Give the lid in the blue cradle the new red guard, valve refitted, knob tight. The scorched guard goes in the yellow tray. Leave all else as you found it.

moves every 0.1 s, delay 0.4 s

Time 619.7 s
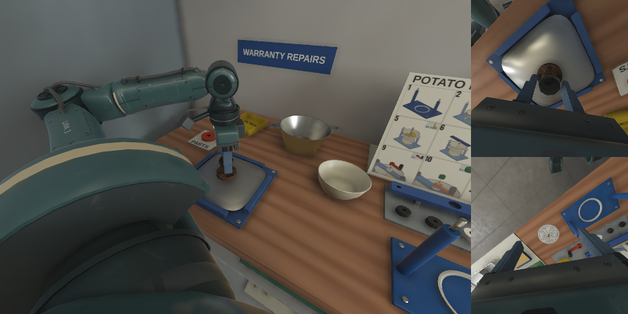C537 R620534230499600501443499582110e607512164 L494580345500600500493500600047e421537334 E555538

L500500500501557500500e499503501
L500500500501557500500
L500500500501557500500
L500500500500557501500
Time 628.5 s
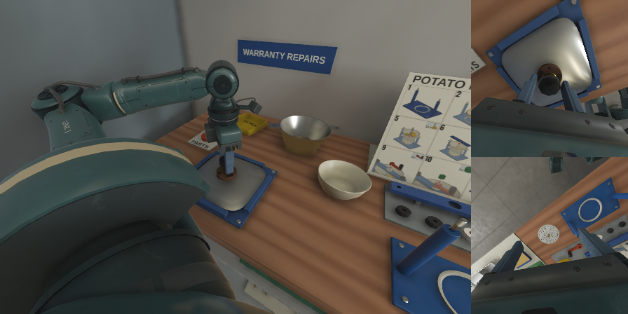C537 R620534230499600501443499582110e607512164 L494580345500600500529500404048e421537334 E555538

L500500500500500500461
L500500500500496500500
L500500500500477500500
L500500500500456500500e500502501
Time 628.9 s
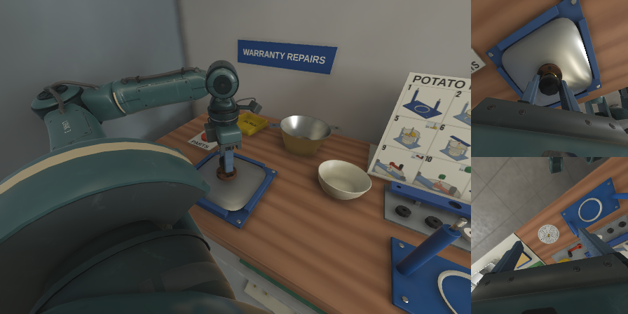C537 R620534230499600501443499582110e607512164 L494580345500600500529500404038e421537334 E555538

L500500500500445500500
L500500500499444499500
L500500500499443499500
L500500500499443499500
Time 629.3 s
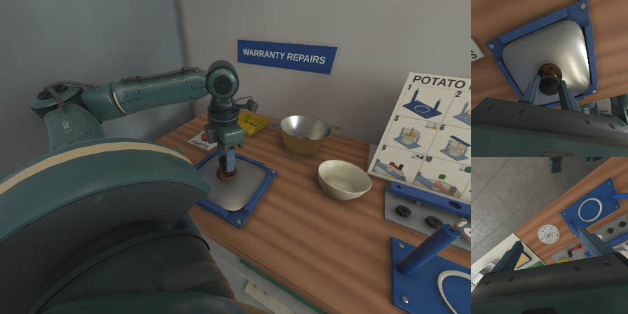C537 R620534230499600501443499582110e607512164 L494580345500600500550500414037e421537334 E555538

L500500500499443499500
L500500500500443499500e499501500
L500500500500443498500
L500500500500443498500
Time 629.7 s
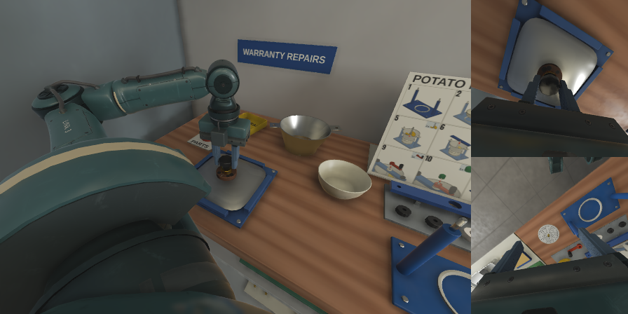C537 R620534230499600501443499582110e607511164 L494580345499600500598501479037e421537335 E555538

L500500500500443498500
L500500500500443498500
L500501500500443498500e497502499
L500501500501443499500
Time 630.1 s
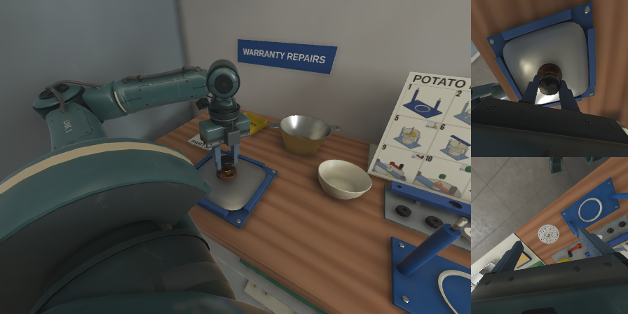C537 R620534230499600501443499582110e607511164 L494580345499600500582501558037e421537335 E555538

L500501500501443499500
L500501500501443499500
L500501500500443499500
L500501500500443500500
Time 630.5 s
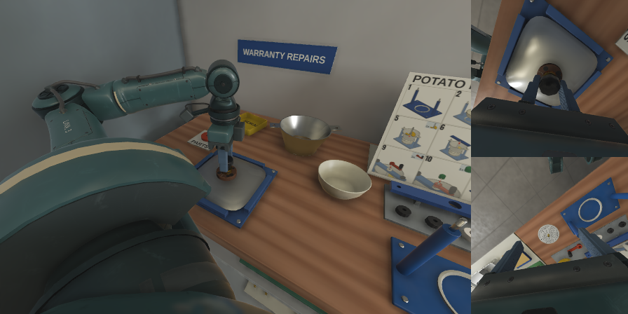C537 R620534230499600501443499582110e607512164 L494580345499600499512501599037e421537335 E555538

L500501500500443500500
L500501500500444499500e500501500
L500501500500443499500
L500501500500443499500
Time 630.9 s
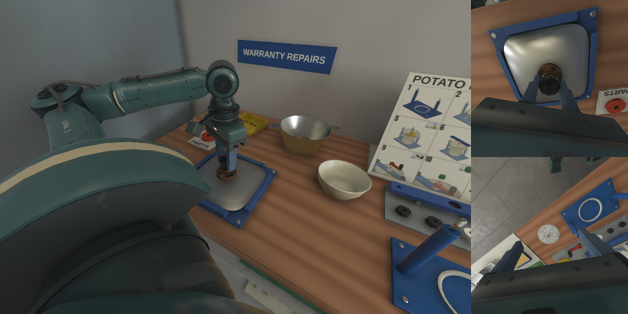C537 R620534230499600501443499582110e607512164 L494580345500600499435500576037e421536334 E555538

L500501500500443499500
L500501500500443499500
L500500500500443499500
L500500500500443499500e498502500
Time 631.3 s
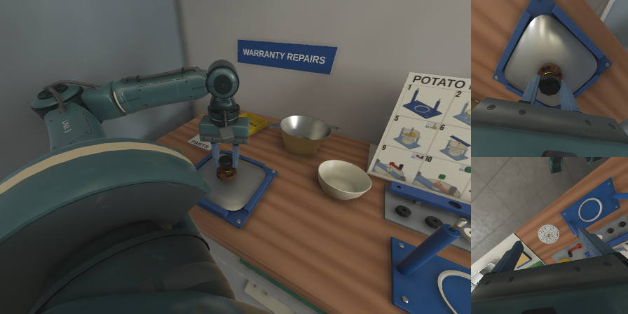C537 R620534230499600501443499582110e607512164 L494580345500600500400500503037e421537335 E555538

L500500500499443499500
L500499500500447499500
L500497500500466500500
L500495500
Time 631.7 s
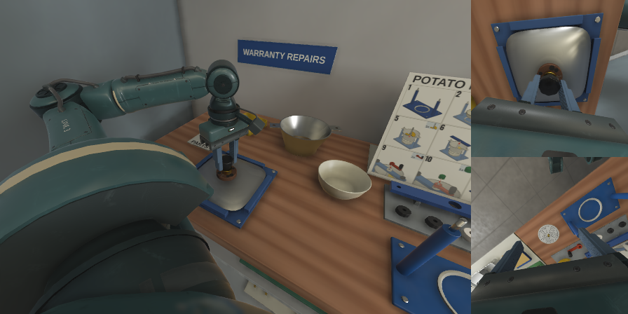C537 R620534230499600501443499582110e607512164 L494580345500600500431500428037e421536334 E555538

hold
L500498500500500500500
hold
hold
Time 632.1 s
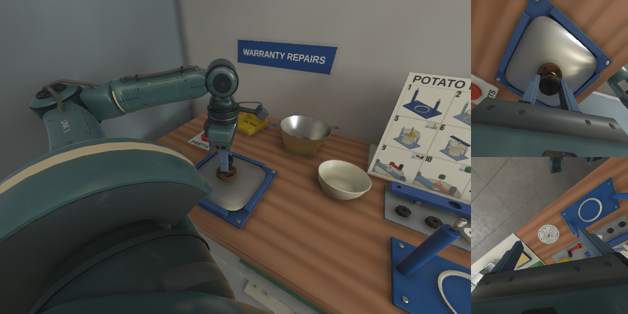C537 R620534230499600501443499582110e607512164 L494579345500600500485500401037e421536334 E555538

hold
L503492499500502500500
L508485496500505500500
L521485487500513500500
L535490478500522500500
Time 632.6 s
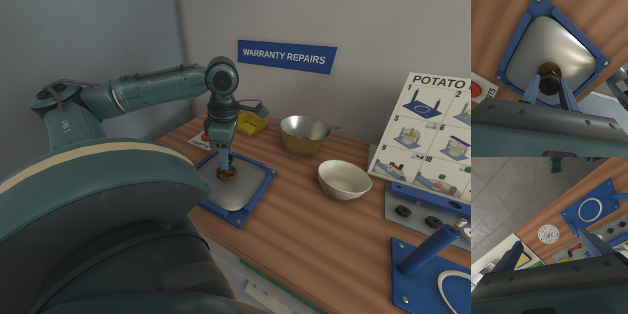C537 R620534230499600501443499582110e607512164 L494578345500600500485500401037e421536335 E555538

L544495473500527500500
L546498472500529500500
L545502473500528500500e555503523
Re501502501 L543505474500527500500e552502517
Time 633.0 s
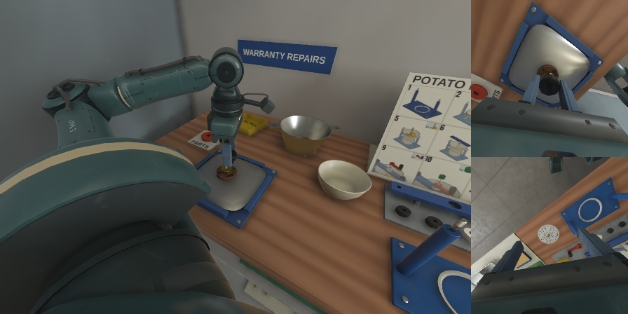C537 R620534230499600501443499582110e608512164 L499574342500600500476500403037e426537338 E555538

L535514479500522500500
L524524485500515500500
L513532492499508499500
L504534497
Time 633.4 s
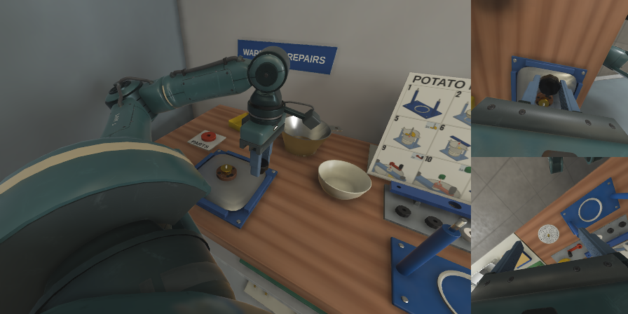C537 R620534230499600501443499582110e607511164 L515572332500600500443500418037e448539350 E555538

L500530500
L500524500
L500518500
L499512500
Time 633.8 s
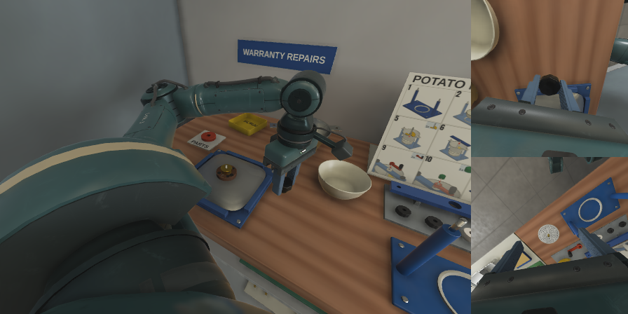C537 R620534230499600501443499582110e608512164 L528582324500600500422500437037e461542353 E555538

L499506501
hold
hold
L500502500500500500511
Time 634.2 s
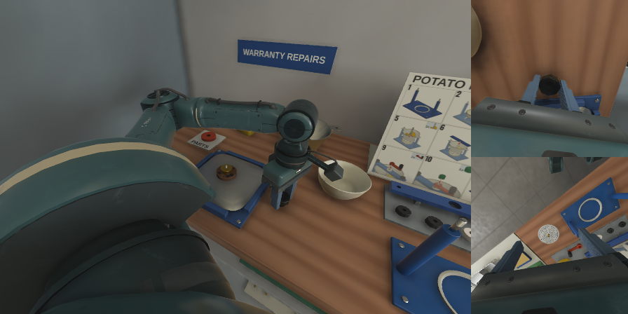C537 R620534230499600501443499582110e608512164 L529593324500600499422500438037e459545352 E555538

L500501500
hold
hold
hold
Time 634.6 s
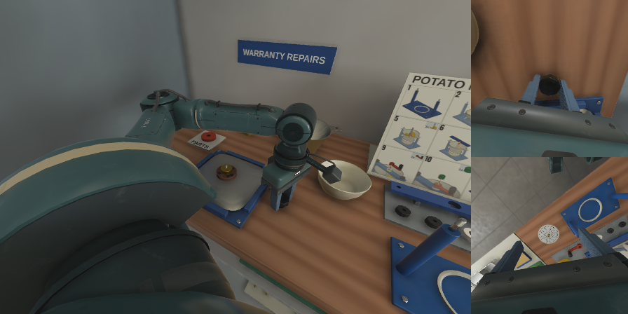C537 R620534230499600501443499582110e608512164 L528593324500600500422500438037e459546352 E555538

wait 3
L500493500
L500485500
L500476500
L498470501
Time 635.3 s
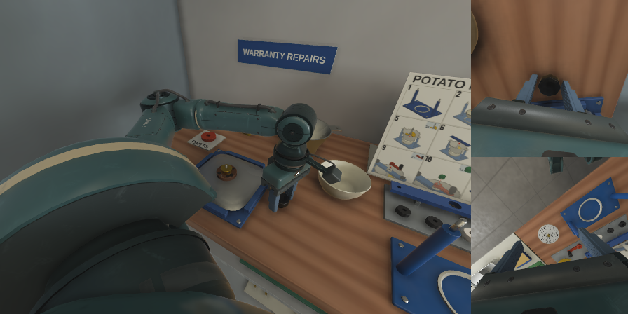C537 R620534230499600501443499582110e608512164 L528594324500600500422500438048e459546352 E555538

L490466506
L480467512
L469478519
L461490524500500501500
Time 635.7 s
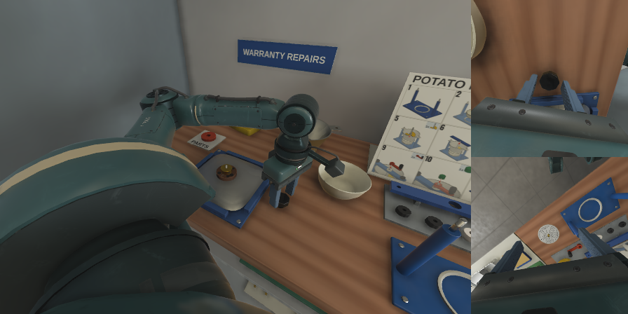C537 R620534230499600501443499582110e608512164 L528588324501600500422500438048e459544352 E555538

L457497526
L457500526
L458502525
L462504523
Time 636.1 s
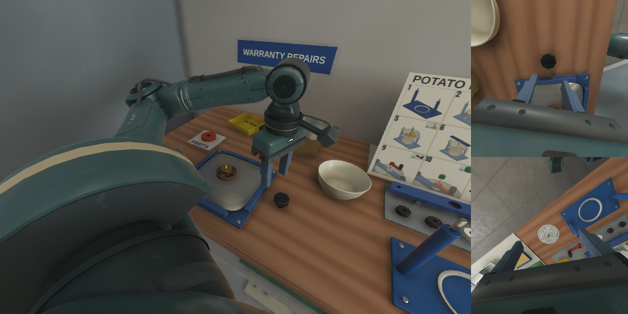C537 R620534230499600501443499582110e608512164 L521575329501600500422500438048e451540351 E555538

L472507517
L483509511
L493507505e493501495
Le499502499
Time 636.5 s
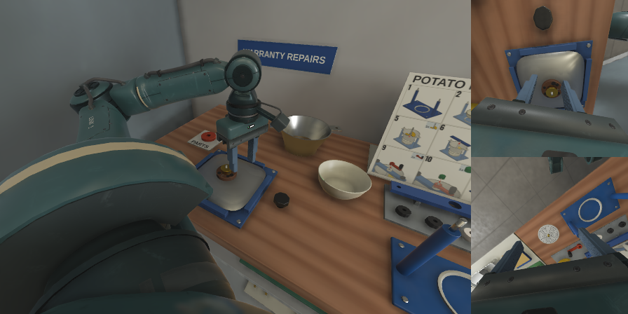C537 R620534230499600501443499582110e608512164 L503575340500600499422500438048e429537341 E555538

L500500500501500500500
hold
hold
L501506500500500500493
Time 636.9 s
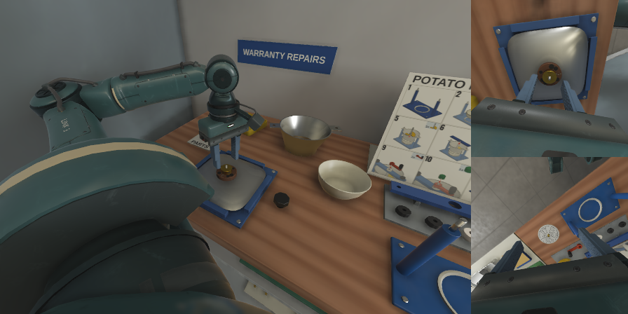C537 R620534230499600501443499582110e608512164 L494578345500600499422499438048e421536334 E555538

L501512499
L500514499
L500513499
L500511500
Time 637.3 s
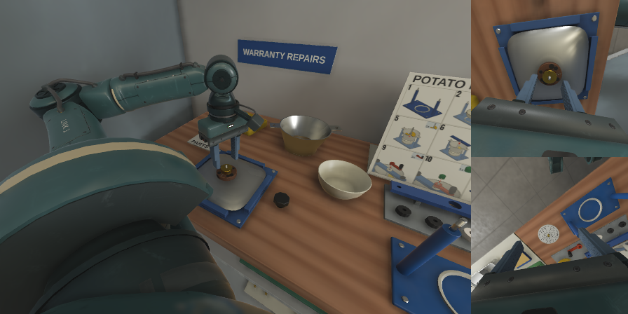C537 R620534230499600501443499582110e608512164 L494578345500600500422500438048e421536334 E555538

L500509500
L500505500
hold
hold
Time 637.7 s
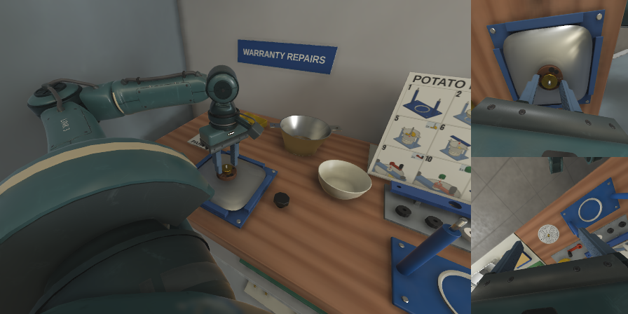C537 R620534230499600501443499582110e608512164 L494583345500600500422500438041e420536334 E555538

L500500500500500500460
hold
L500499500
hold
hold
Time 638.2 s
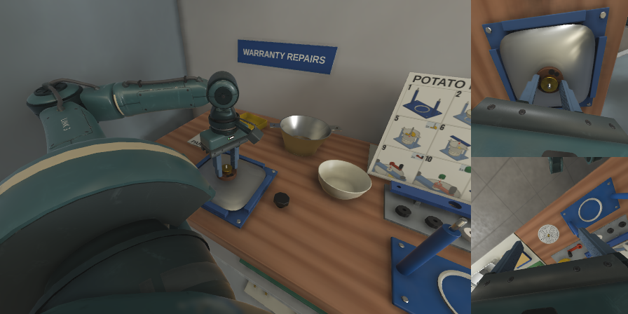C537 R620534230499600501443499582110e608512164 L494585345500600500422500438041e420535334 E555538

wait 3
L500493500
L501485501
L503479506
L506477513
